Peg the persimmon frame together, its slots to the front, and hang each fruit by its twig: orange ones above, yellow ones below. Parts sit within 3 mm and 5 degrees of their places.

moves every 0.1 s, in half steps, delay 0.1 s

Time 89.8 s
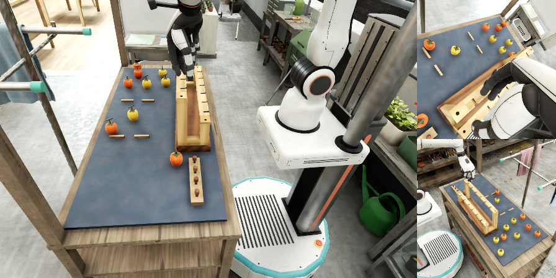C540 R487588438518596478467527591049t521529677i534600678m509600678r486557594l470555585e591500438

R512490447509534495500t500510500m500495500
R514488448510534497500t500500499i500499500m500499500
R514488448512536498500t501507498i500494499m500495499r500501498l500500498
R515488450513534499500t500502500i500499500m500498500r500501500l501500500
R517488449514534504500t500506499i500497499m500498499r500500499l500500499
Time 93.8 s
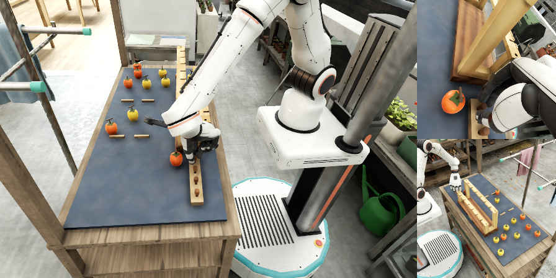C540 R496653406499600499540501592013t521549677i534585678m509584678r486557594l470556584e550516412

Rt500505500i500495500m500495500
Rt500505500i500495500m500494500
Rt500500499i500500499m500498500
Rt501508497i499498499m500497498r500500499
Rt501515495i499495498m500495497r500500496l501500496
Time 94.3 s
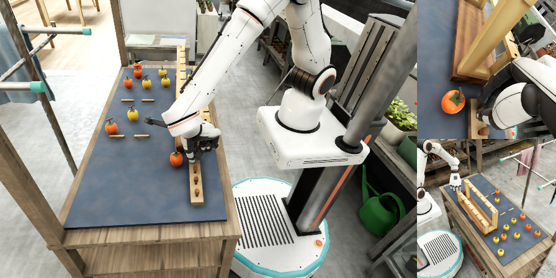C540 R496653406499600499540501592006t521552677i534582678m509579678r486557594l470556584e550516412

R501494502i499494498
R501478502t501512496r500500496l501501496
R502456503i498492497m499495497r500500496l501501496
R504434511r500500496
R507416521t501512496r500501496l500501497
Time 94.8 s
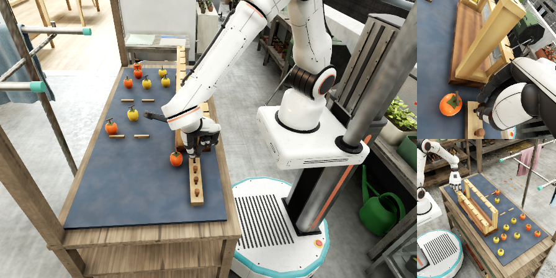C540 R496644407499600499540501592003t522555676i534582678m508577677r486557587l470557578e555512415

R513410534t501514496i498491497m500495498r500501496l500501497
R515408547t502515495i498490497r500501496l500501497
R518414556t502516495i498489497m500494498r499501496l500501497
R520420564502502499500i497489496l500501497
R522432568i497489496r499502498
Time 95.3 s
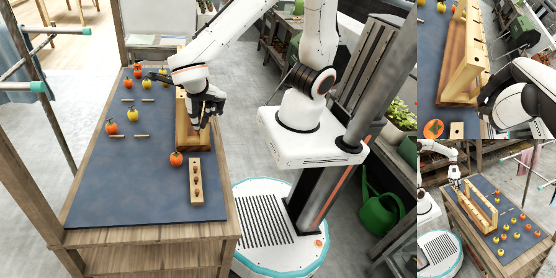C540 R500621419499600498540502592000t521557676i535582678m508575676r486558581l469559573e572503427

R520444567i497487495l500501499
R518466556
R513488543i497486495m500498499r500502499
R510510526
R505524513
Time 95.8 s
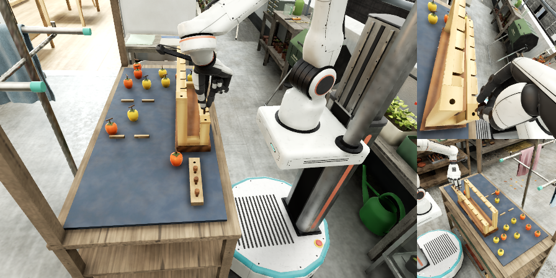C540 R504614433499600498540502592000t521557676i535582678m508574676r486561580l469560572e581501434

R503520505
R501506502
hold
hold
R505502493
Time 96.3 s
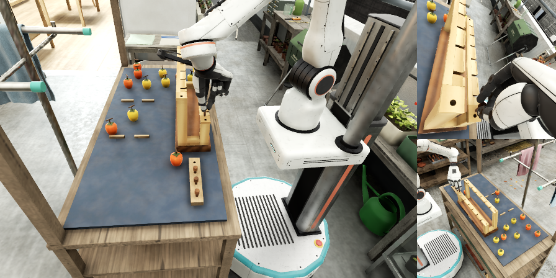C540 R505616433499600499540501592000t521557676i535582678m508574676r486561580l469560572e580501433

R507504484
R506506490
R502508496
R501512502t502516495i496486495m500499500
R501514502
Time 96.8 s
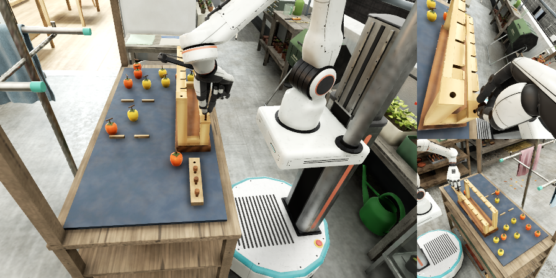C540 R505619431499600499540501592000t521557676i535582678m508574676r486561580l469560572e579501432

R499516503
R498514501
R499512503
R501514502
R502520499
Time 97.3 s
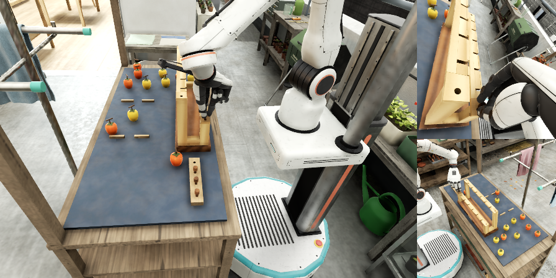C540 R505623431499600499540501592000t521557676i534583678m508575677r486561580l469560572e576502431

R502522499
R502514499
hold
hold
Rt501511496i498489496m500499500
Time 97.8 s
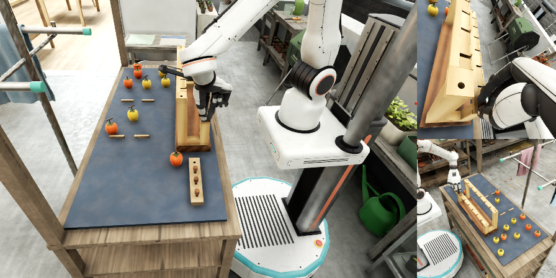C540 R505626430499600499540501592000t521557676i534583678m508575676r486561580l469560572e575502431

Rt500504499i499496499m500499500
Rt500499500i500501500m500501500
Rt500499500i500502500m500502500
Rt500499500i500502500m500503500
Rt500498500i499502500m500503500
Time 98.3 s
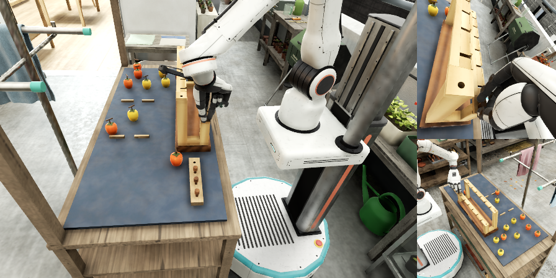C540 R505626430499600499540501592004t521555676i534584678m508576676r486561580l469560572e575502431

Rt500494500i499506500m500508501r500499502l500499502
Rt501487500i500512500m501515501r500500505l500500504
Ri500513499m501517501r500498505l500498505
Rt500493500i500511500m501509501r500497509l501497508
Rm500502501l501498505
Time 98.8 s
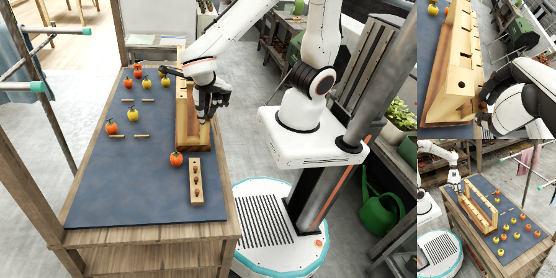C540 R505626430499600499540501592032t521542676i534598678m509594677r486559586l469557578e575502430

Rt500499500i500499500m500498500r500499507l500500504
R501496502m500498500r500500503l501500502
R500480500i500496500r500500503
R500466496i500496500l501499501
R496470481i500495500l500499502
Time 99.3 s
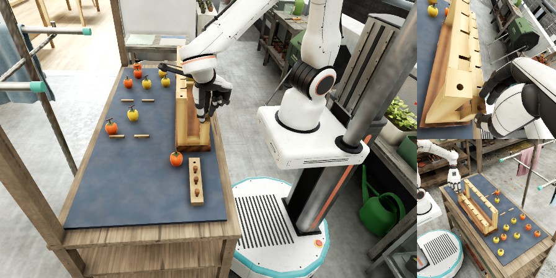C540 R505622430499600499540501592030t521541676i534595678m509592678r486557594l470556583e577502431

R493486467
R490510450
R490530437l501500500
R485544426l501500500
R483552422
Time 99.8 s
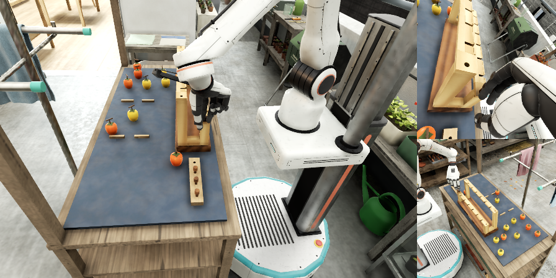C540 R502626415499600500540500592029t521541676i534592678m509592678r486557594l470556584e568505424

R485556421
R485556421
R488554433
R489552449
R495542471
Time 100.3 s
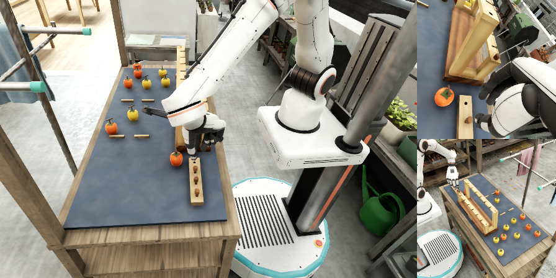C540 R498641395500600501540500591029t521541676i534592678m509591678r486557594l470556584e555514410

R498534488
R500518500
hold
hold
hold
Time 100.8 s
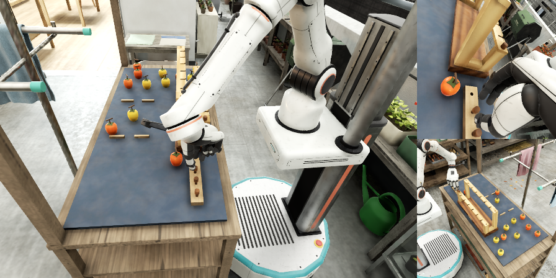C540 R498646394499600499540501592029t521541676i534592678m509591678r486557594l470556584e553516408

hold
hold
R499514503t500501500i500501500
R498530501t500505499i500499500m500497499r500500498l500500499
R498534501t500502500m500498500r500500499l500500501
R501526502t500503499i500499500l501500500
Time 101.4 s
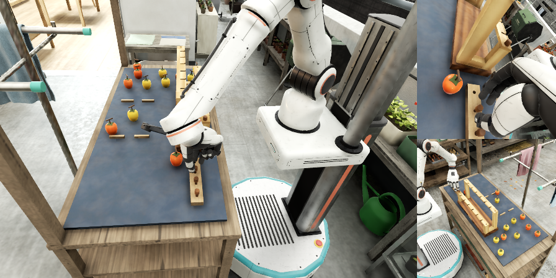C540 R497651393499600499540501592024t521544676i534591678m509589677r486557593l470556584e551518407

R502514503500500500500t501508498i499496499m500496499r500500497l500500498
Rt500499500i500501500m500499500r500500501l501500500
Rt500504500i500498500m500497499r500500499l500500499
Rt499495502i501501501m500503501r500500502l500500502
Rt500499500m500499500l500500501
Rt500499501i500500501m500499501
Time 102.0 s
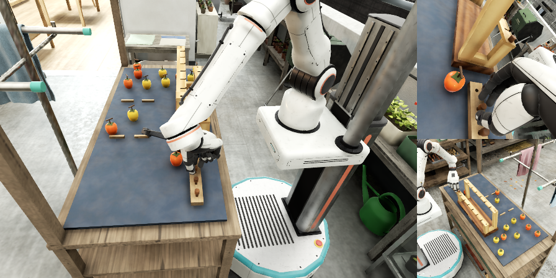C540 R497653394499600500540501592022t521545676i534590678m509588678r486557593l470556585e550519406

Rt500504500i500495500m500496500
Rt500503501i500494500m500496501
Rt500504500i500494500m500495500
Rt500504500i500494500m500495500
Rt500505500i500494500m500494500
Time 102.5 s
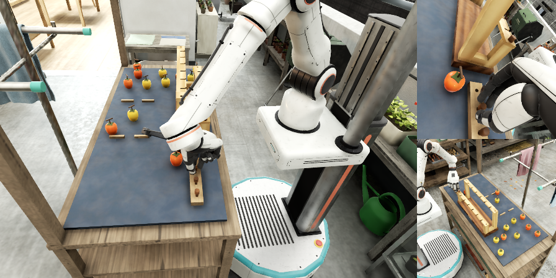C540 R497653394499600500540501592010t522550677i534583678m509581678r486557594l470556585e550519406

Rt500504500i500494500m500495500
Rt500499500i500499500m500494500
Rt500507497i499496498m500498498r500500499l500500499
Rt501515495i498493497m500496497r500500496l501500496
hold
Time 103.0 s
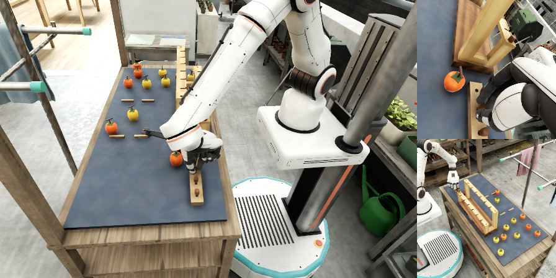C540 R497653394499600500540501592004t521552676i534579678m509578678r486557592l470556583e550519406

R501496502r500500496l501501496
R501476502m499495497r500500496l501501496
R505454504i498492497r500500496
R513440515r500501496l500501497
R524432530t502514495i498490496r500501496l500501497
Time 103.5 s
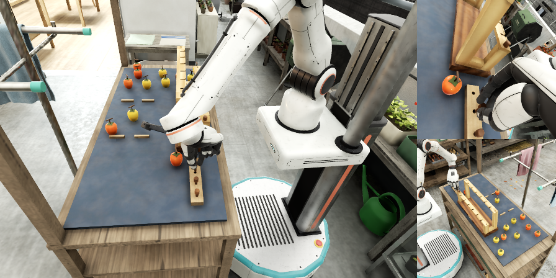C540 R498645395499600499540501592003t521554676i534580678m508576676r486557586l470557577e554515409

R531422542t503516495m500495498r499501496l500501497
R538416550i497489496r499501496l500501497
R542414554t503516495l500501497
R543416556r500502498l500501498
R538420563
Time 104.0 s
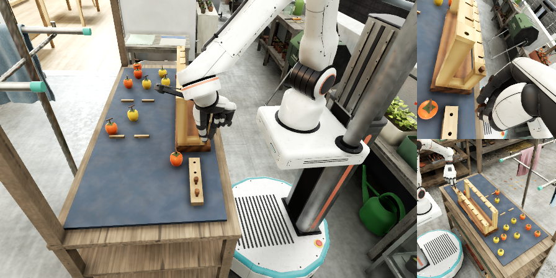C540 R508623408499600498540502592001t521555676i534580678m508576677r486559580l469559573e573504425

R531428572
R518446584i497488496r499502499
R507464597
R497482605
R489492607
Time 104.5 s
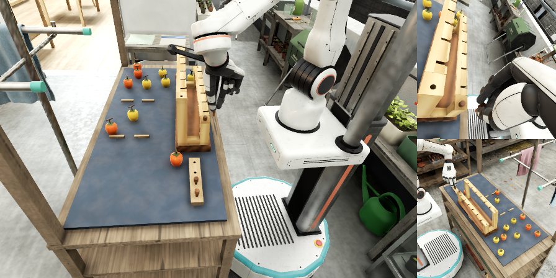C540 R512610431499600498540502592001t521555676i534580679m508576677r485561579l469559572e589500436

R483498608
R483500608
R484500610
R486500609
R485500607
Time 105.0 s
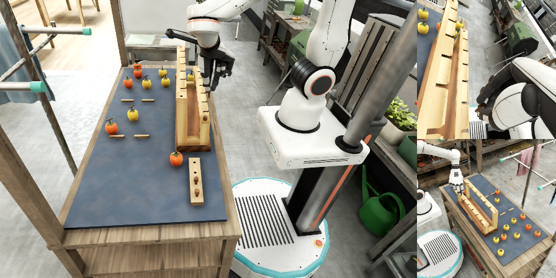C540 R508610461500600498540502592001t521555676i534580679m508576677r485561579l469559572e591500438

R484500606
R484500606
R483498608
R483500608
R483500608
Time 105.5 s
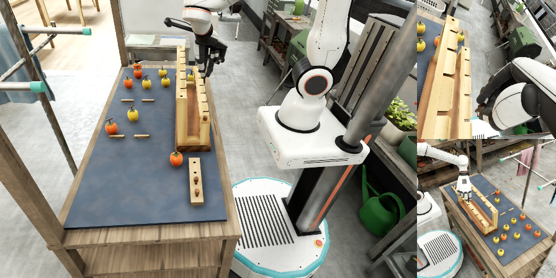C540 R503609490500600498540502592001t521555676i534580679m508576677r485561579l469559572e586500440

R485500607t502515495i497487495m500496499
R485500607
R485500607
R483500608
R485500607
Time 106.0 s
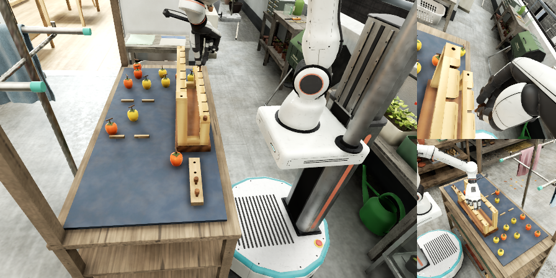C540 R499609519500600498540502592001t521555676i534580678m508576677r485561579l469559572e575502448

R485500603
R487508590
R489518570
R494528542
R498530517
